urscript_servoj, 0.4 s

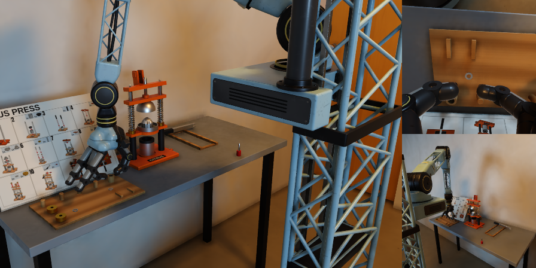R joints -31 56 5 114 -24 11 -33, 519 329 55, 0 1 -100, 0 100 1, 26, tips 0 -28 158, 30 125 157, 0 22 160, -30 124 157. Torso joints 616. Base. Camera -520 963 629, 66 -67 -34, -71 -71 1
servoj([-0.5367, 0.9841, 0.0951, 1.9828, -0.4103, 0.1862, -0.5792])
rq_move(211)
set_thumb([0.000, -0.028, 0.158])
set_index([0.030, 0.125, 0.157])
set_middle([0.000, 0.022, 0.160])
set_ring([-0.030, 0.124, 0.157])
set_torso([0.616])
set_base([0.000, 0.000, 0.0000])

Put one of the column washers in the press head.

servoj([-0.5419, 0.9976, 0.0893, 1.9763, -0.4115, 0.1765, -0.5777])
rq_move(218)
set_thumb([0.000, -0.026, 0.158])
set_ring([-0.030, 0.125, 0.157])
